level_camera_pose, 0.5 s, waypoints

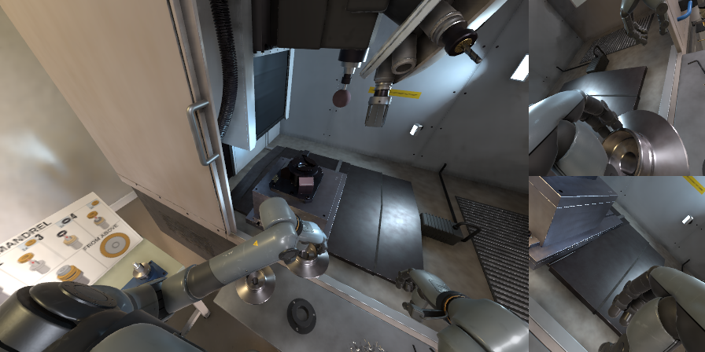R 383 556 157, 1 100 0, 34 -1 94, 30, tips 17 23 124, 26 70 125, 6 70 124, -15 71 121. L 133 536 270, 0 100 0, -97 0 -25, 66, tips 16 -5 124, 27 -86 125, 6 -89 125, -14 -43 57. Base. Head 20 40. Camera 795, 0 64 76, 100 0 0
R596639289501600500534499594030t500500500i500500500m500500500r500500500 L533634318500600500403500475066t500500500i500500500m500500500r500500500 B500500500 E500500

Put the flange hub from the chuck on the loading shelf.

R596639289501600501534499594030t500501500 L532663293500600500400500497051t503464495i499517499m500516497 E499500
